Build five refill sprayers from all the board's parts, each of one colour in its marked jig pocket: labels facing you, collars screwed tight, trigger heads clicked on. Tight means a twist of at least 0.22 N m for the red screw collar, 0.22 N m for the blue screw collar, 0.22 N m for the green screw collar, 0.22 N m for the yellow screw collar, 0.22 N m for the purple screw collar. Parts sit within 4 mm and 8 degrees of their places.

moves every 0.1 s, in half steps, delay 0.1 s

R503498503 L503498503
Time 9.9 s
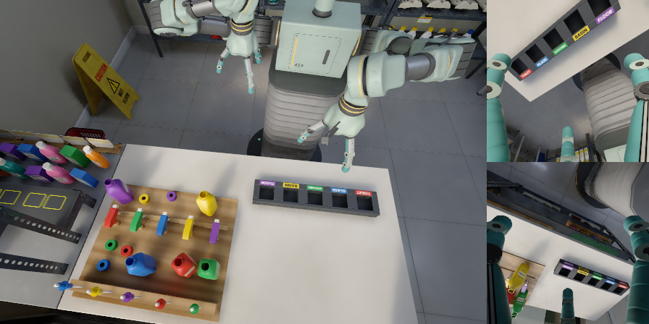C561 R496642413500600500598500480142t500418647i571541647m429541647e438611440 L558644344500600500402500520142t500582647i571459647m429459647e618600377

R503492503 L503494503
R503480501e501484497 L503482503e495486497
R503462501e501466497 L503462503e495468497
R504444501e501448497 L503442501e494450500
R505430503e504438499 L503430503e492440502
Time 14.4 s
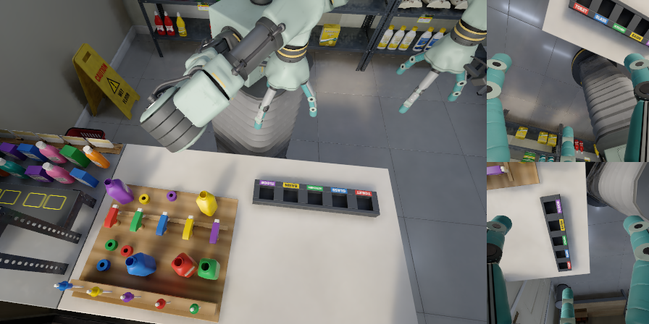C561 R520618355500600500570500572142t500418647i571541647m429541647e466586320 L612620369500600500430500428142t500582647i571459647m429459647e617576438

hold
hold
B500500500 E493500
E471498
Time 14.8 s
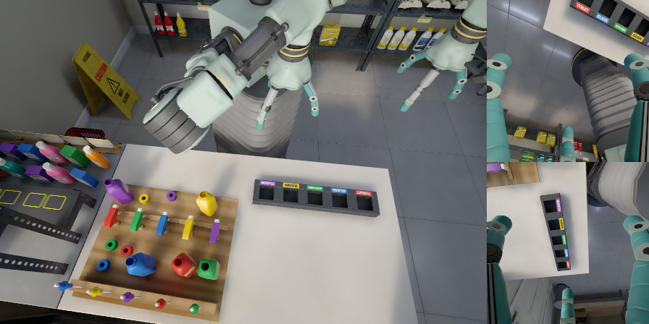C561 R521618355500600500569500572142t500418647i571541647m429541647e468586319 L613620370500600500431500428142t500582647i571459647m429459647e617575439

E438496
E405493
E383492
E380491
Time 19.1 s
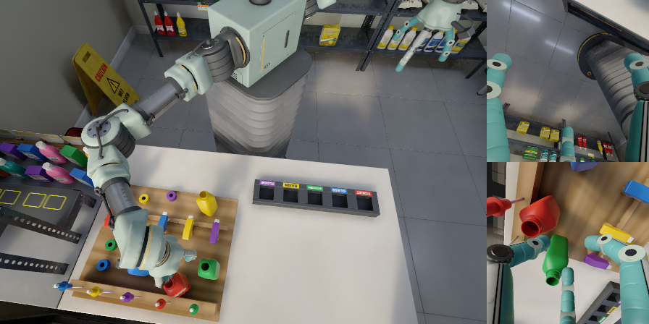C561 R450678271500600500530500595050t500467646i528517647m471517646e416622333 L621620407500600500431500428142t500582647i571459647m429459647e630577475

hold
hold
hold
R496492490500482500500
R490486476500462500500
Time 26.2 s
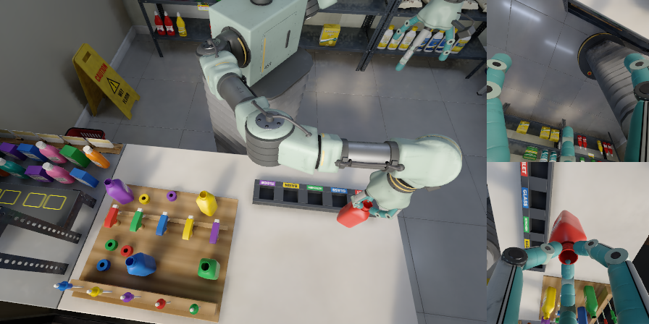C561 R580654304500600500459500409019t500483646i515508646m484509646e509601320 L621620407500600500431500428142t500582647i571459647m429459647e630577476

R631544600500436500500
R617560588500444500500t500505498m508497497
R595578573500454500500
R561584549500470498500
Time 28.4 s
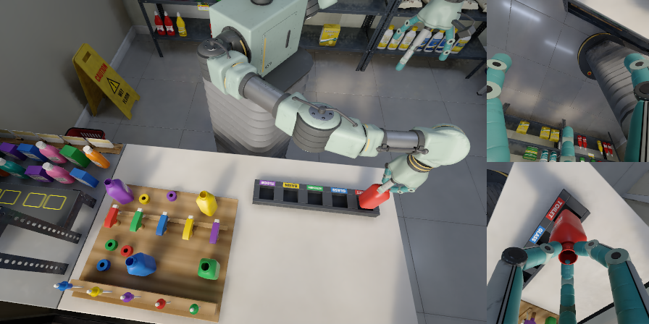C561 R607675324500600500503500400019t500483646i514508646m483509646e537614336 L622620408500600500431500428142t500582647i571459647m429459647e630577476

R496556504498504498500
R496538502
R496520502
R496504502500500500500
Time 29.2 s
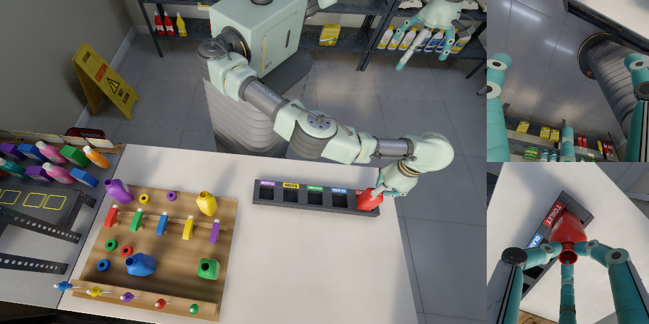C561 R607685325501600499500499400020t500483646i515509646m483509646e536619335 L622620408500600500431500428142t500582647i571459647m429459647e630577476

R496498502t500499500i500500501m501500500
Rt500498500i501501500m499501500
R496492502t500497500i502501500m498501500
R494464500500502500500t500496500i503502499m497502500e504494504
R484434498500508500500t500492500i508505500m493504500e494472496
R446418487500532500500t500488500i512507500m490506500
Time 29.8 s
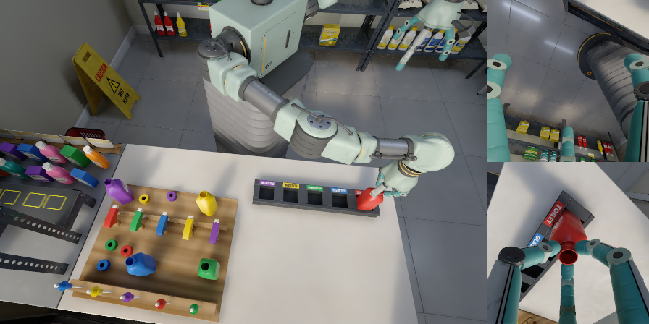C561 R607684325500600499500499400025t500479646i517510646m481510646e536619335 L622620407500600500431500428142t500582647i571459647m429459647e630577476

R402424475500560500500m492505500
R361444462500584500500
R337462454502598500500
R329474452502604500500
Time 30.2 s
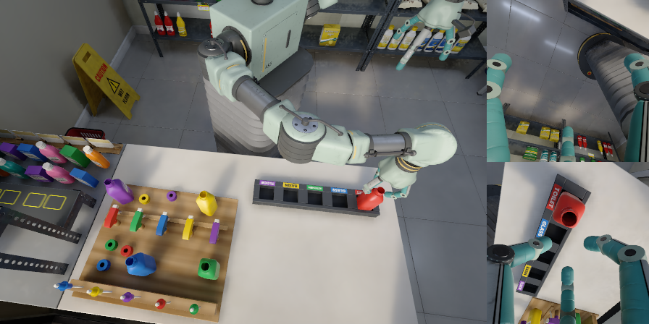C561 R596672322500600498474499403048t500468646i528516646m472516646e524613326 L622620408500600500431500428142t500582647i571459647m429459647e630577476

R327478452502608500500
R329480454500610502500e343516452
R329480454500610502500e344514466
R329482456502608502500e344516478
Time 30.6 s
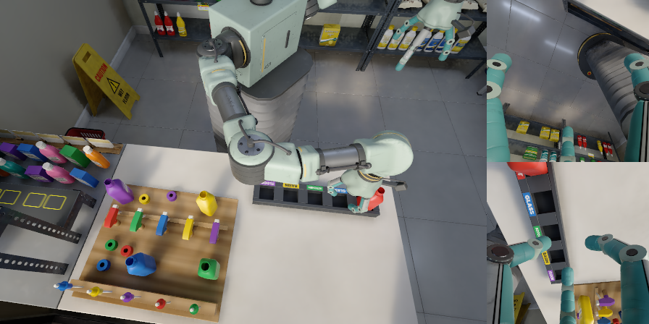C561 R568668313501600499425500434050t500468646i529517646m472516646e497613315 L621619407500600500431500428142t500582647i571459647m429459647e630577476

R329484456502608500500e342514490
R329486456502608502500e350518500
R329486454500608502500e350512512
R329492454500608502500
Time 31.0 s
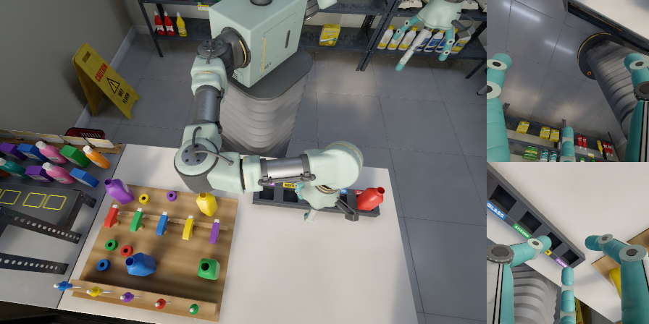C561 R540666306500600500401500490050t500468646i529517646m472516646e470615312 L621619407500600500431500428142t500582647i571459647m429459647e630577476

R331492454500608502500
R331494456500608500500
R331496456500608500500
R329500456500608500500
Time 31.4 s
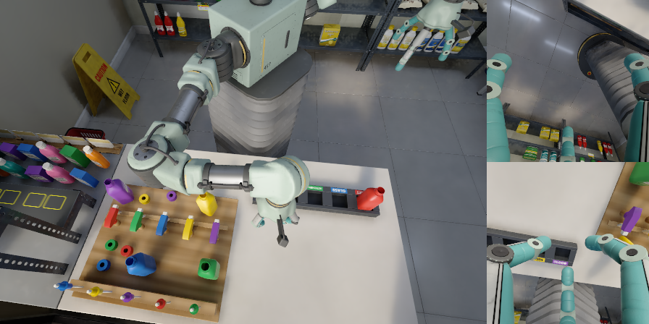C561 R509665297500600500417500556050t500468646i529517646m472516646e439618319 L621619407500600500431500428142t500582647i571459647m429459647e630577476

R331504456500608502500
R331506456500608502500
R331508456500608502500
R331510456500608502500
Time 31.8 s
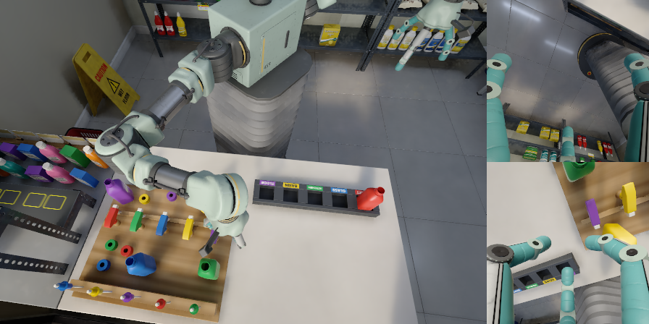C561 R484666290500600500457500590050t500468646i529517646m472516646e425620326 L621619407500600500431500428142t500582647i571459647m429459647e630577475

R331512456500608502500
R331512456500608502500
R331512456498608502500
R331512456498608502500
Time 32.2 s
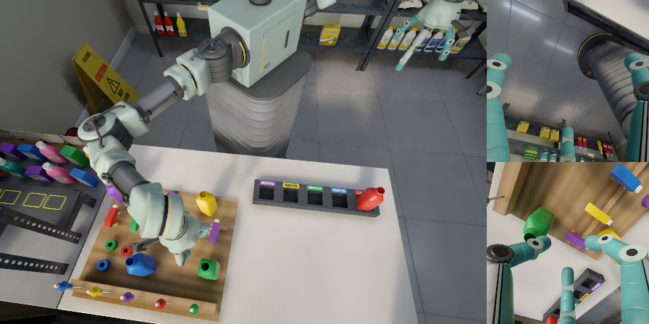C561 R457668282500600501517499598050t500468646i529517646m472516646e413620336 L621619407500600500431500428142t500582647i571459647m429459647e630577475

R333514456498606502500
R341518458498602500500
R355522462498592502500
R390536472498568502500
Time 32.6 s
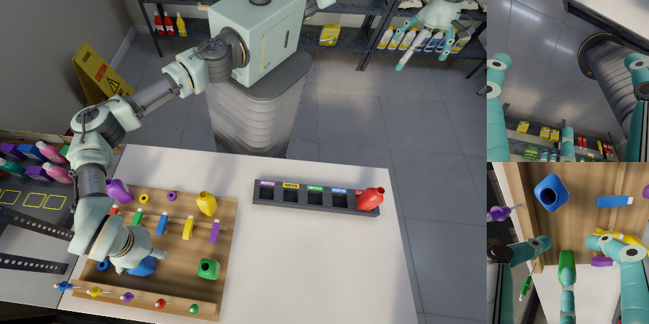C561 R429671274501600501570499571050t500468646i529517646m472516646e408620341 L621619407500600500431500428142t500582647i571459647m429459647e630577475

R430544485500544502500
R468536494
hold
R498504502
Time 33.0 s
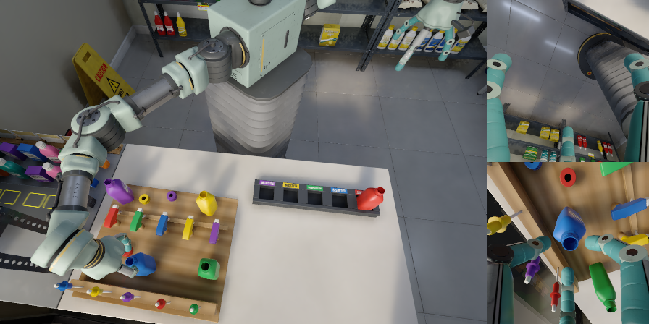C561 R415677270500600501589499545050t500467646i529517646m472516646e408621340 L621619407500600500431500428142t500582647i571459647m429459647e630577475

hold
hold
hold
hold
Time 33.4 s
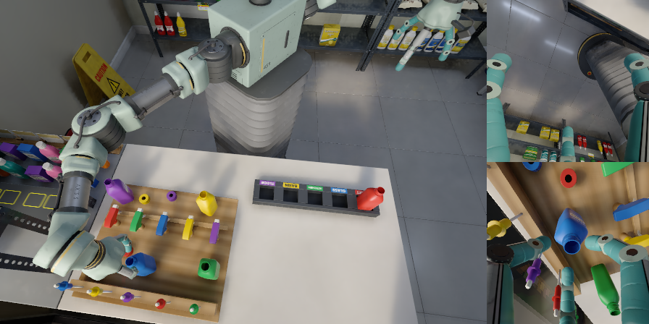C561 R414678270500600501589500545050t500467646i529517646m472516646e408621340 L621619407500600500431500428142t500582647i571459647m429459647e630577476

hold
R504496502
R506496504
hold
hold
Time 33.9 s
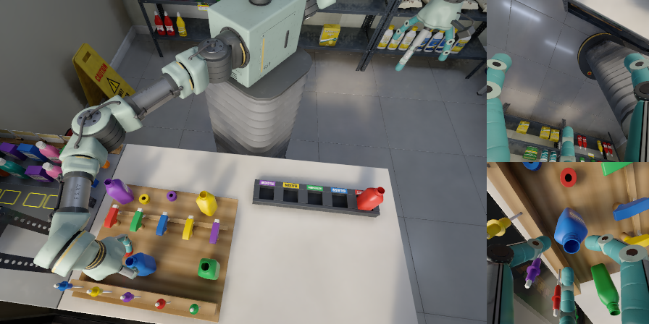C561 R415678270500600501589500545050t500467646i529517646m472516646e408621340 L621619407500600500431500428142t500582647i571459647m429459647e630577475

hold
R500496504500494500500
R500496504498466500500t500504500i496498500m504498500e502506498 Le500500492
R502494506498432500500
R502496508498402500500i496498500
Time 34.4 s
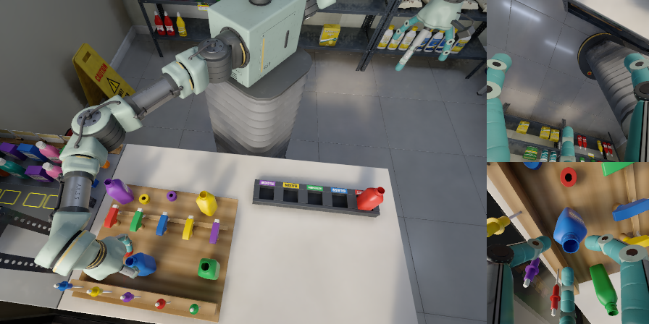C561 R415678270500600501587500549048t500468646i528517646m472516646e408621341 L621619407500600500431500428142t500582647i571459647m429459647e630577475

R502502510500390500500t500500501i499499500
R500522510500414500500t500503499i495496498m505497498
R502540508500448500500t500501500i499499500m501499500
R500538506t500504498i494496498m506497498
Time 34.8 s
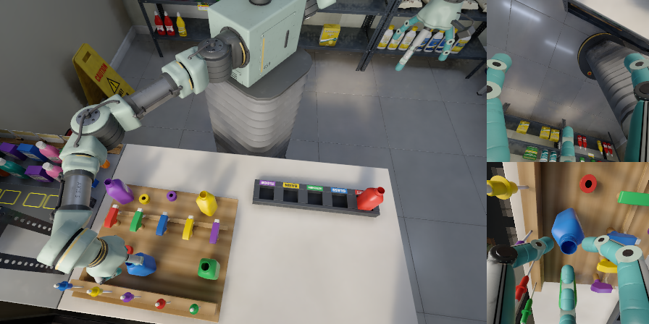C561 R415679271500600500549500587040t500471646i524514646m476514646e407621341 L621619407500600500431500428142t500582647i571459647m429459647e630577475

Rt500500501i500500501m500500501
Rt500504499i495497498m505497498
Rt500499501i500500501m499500501
Rt500499501i502502501m497502501
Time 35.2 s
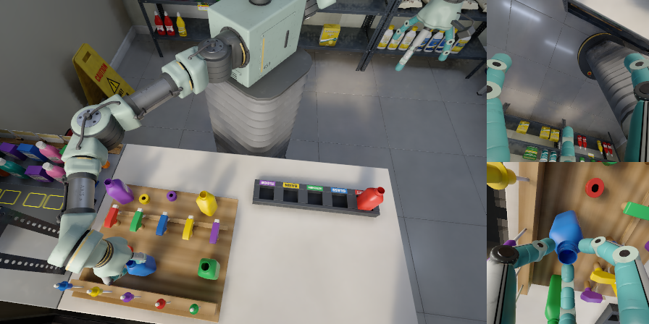C561 R415684271500600500541500591032t500475645i520511645m480511645e407621342 L621619407500600500431500428142t500582647i571459647m429459647e630577475

hold
Rt500507501i495497501m505497501
R500498502t500503500i499499500m501500500
Rt500505498i494496498m506496498
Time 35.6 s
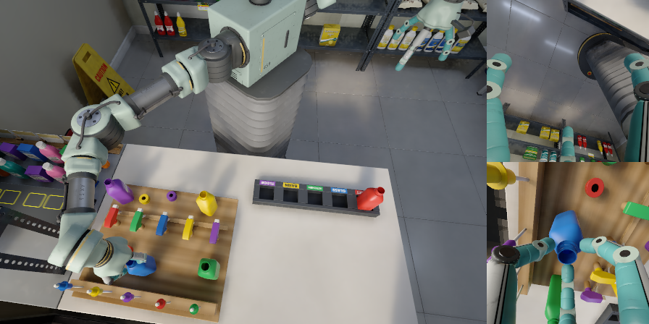C561 R415684271500600500541500591035t500474647i522513647m478513646e407621342 L621619407500600500431500428142t500582647i571459647m429459647e630577475

Rt500506500i495497500m504498500
Rt500504500i497498500
Rt500503501i498499501
Rt500501499i499499499m501499499
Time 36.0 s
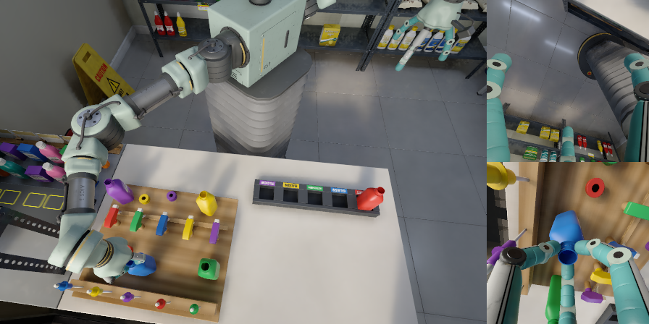C561 R415685271500600500541500591022t500481647i516509646m483510647e407621342 L621619407500600500431500428142t500582647i571459647m429459647e630577475

R500498504t500505498i494496497m506497497
Rt500508496i489494494m510494494
Rt500509496i488494494m511493494
hold
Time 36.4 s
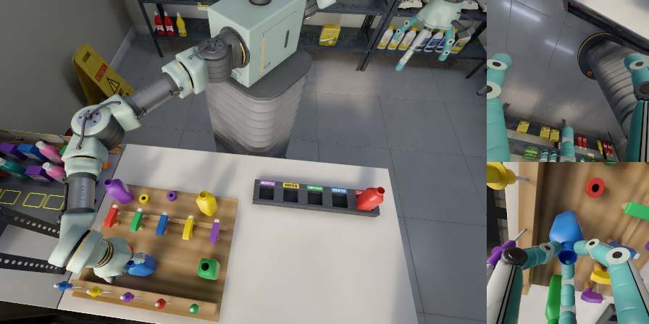C561 R415685271500600500541500591020t500482646i515508646m484509646e407621342 L621619407500600500431500428142t500582647i571459647m429459647e630577475

hold
R502462504i490495495
R506426504m511494495
R526388510500502500500e504490496
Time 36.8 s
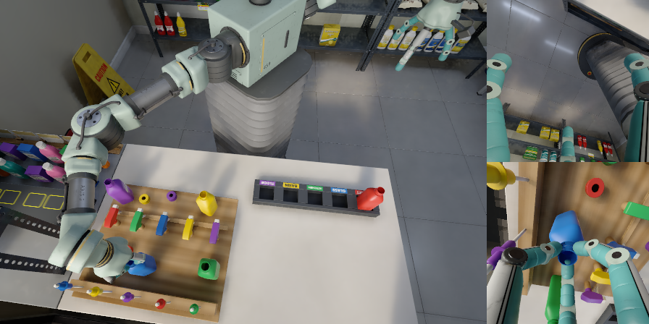C561 R415684271500600500541500591019t500483646i514508645m484509645e407621342 L621619407500600500431500428142t500582647i571459647m429459647e630577475

R550372521500504500500e506492494
R590384533500508500500
R621408544500512500500
R647444552500514500500
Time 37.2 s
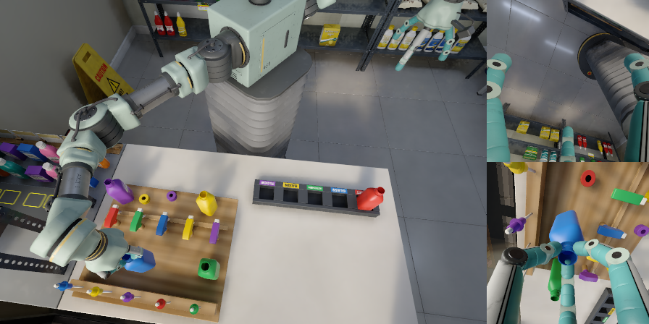C561 R422666273500600500543500590019t500483646i514508645m484509646e407620342 L621619407500600500431500428142t500582647i571459647m429459647e630577476

R659470556500516500500
R663486558500514500500
R665492560502514498500
R663494560502514498500
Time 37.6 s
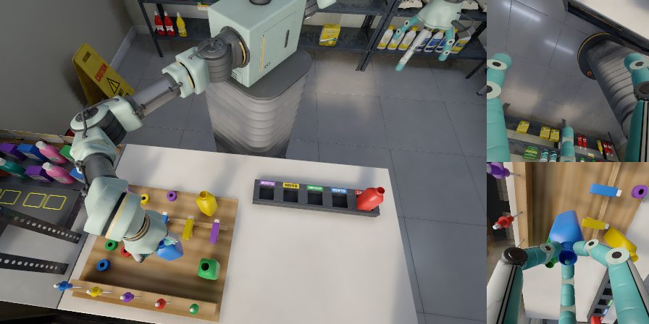C561 R447659281499600499550501587019t500483646i514508645m484509646e410619339 L621620407500600500431500428142t500582647i571459647m429459647e630577475

R665498560502516498500
R665502558500516500500
R665504558500516500500
R665508558500514498500e601500437
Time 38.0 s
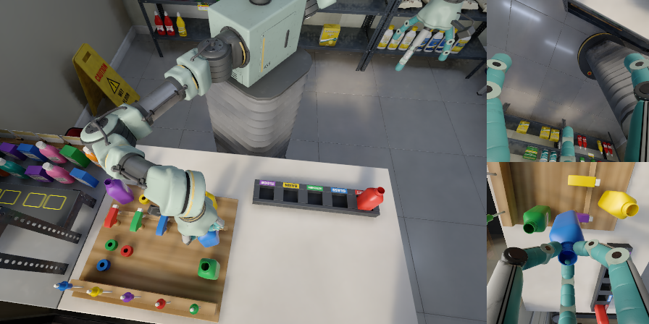C561 R474659290499600499557501582019t500483646i514508645m484509646e419619331 L621619407500600500431500428142t500582647i571459647m429459647e630577475

R663510560502514498500e609500438
R663512558500514498500
R663514558500516498500
R663518558500516498500
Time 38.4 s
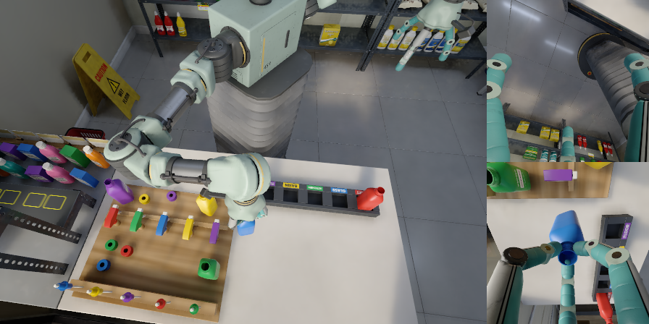C561 R501661299500600500564501577019t500483646i514508645m484509646e436619320 L621619407500600500431500428142t500582647i571459647m429459647e630577475

R663520558500516498500
R663520558500516500500
R663522558500514500500i489496495m511493494
R661522558500514500500
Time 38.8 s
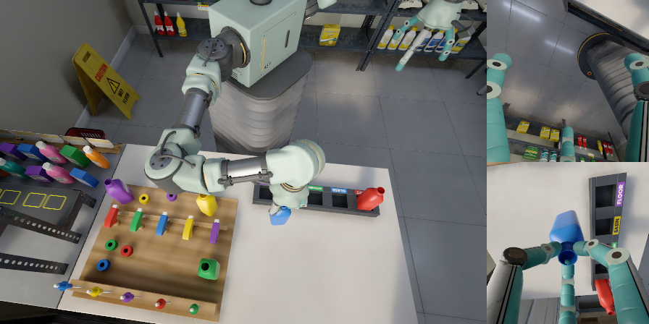C561 R527664308500600500570501571019t500483646i514508645m484509646e459622313 L621619407500600500431500428142t500582647i571459647m429459647e630577475

R661524558500514498500
R661524558500516498500
R659526558500514498500
R653528556500514498500
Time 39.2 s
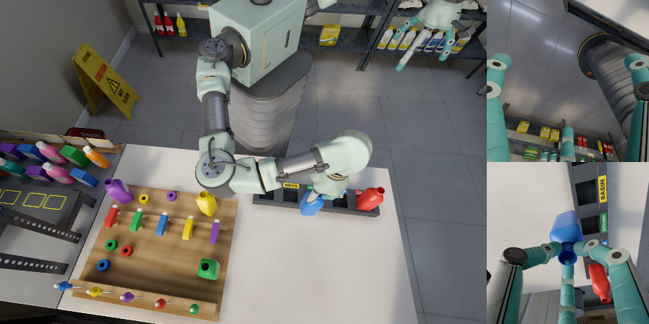C561 R554669317499600500576500565019t500483646i514508645m484509646e486625312 L621620407500600500431500428142t500582647i571459647m429459647e630577475

R641526552498512498500e643508544
R617520542498512498500e619504544
R590514533e589498537
R552508521
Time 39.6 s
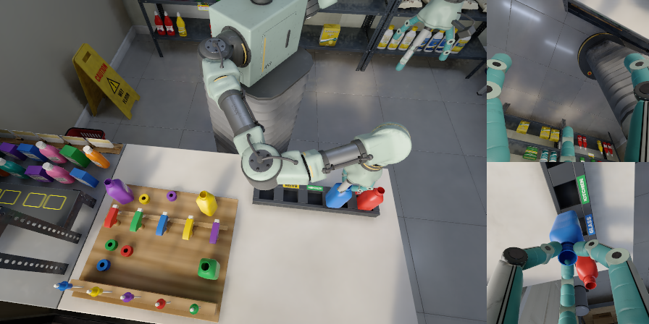C561 R578673325499600500581501559019t500483646i514508645m484509646e509627318 L622619407500600500431500428142t500582647i571459647m429459647e630576476

R522502510500502498500
R504498502
hold
hold
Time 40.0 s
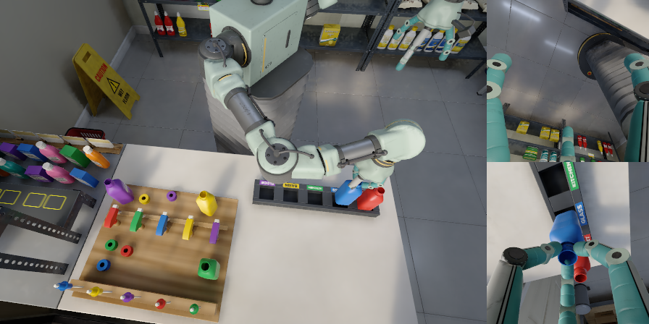C561 R585675327500600500582500558019t500483646i514508645m484509646e516627321 L622620408500600500431500428142t500582647i571459647m429459647e630577476

hold
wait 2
R496498502
R494498502
hold
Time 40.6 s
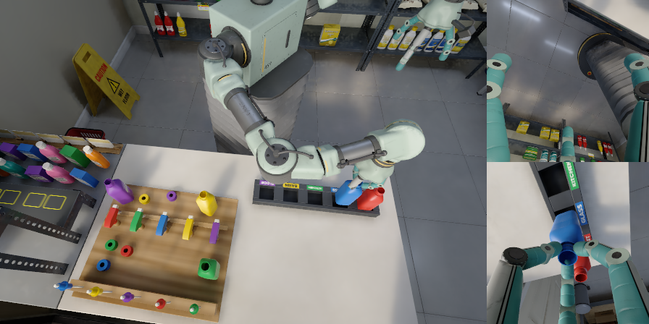C561 R585675327500600500582500558019t500483646i514508645m484509646e516627321 L622620407500600500431500428142t500582647i571459647m429459647e630577476

hold
hold
hold
R496518500500502500500
R496538500500504500500
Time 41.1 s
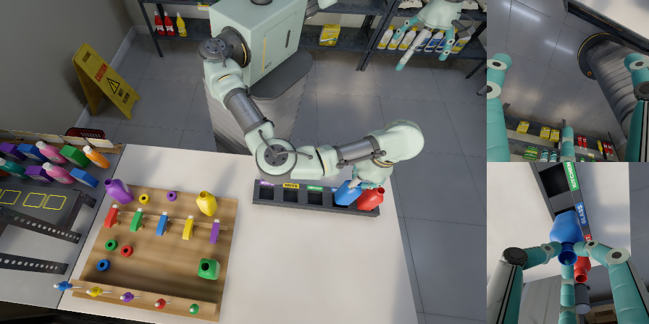C561 R585675327500600500582500558019t500483646i514508645m484509646e515627321 L621620407500600500431500428142t500582647i571459647m429459647e630577476

R494554500
R496554500
R496538500
hold
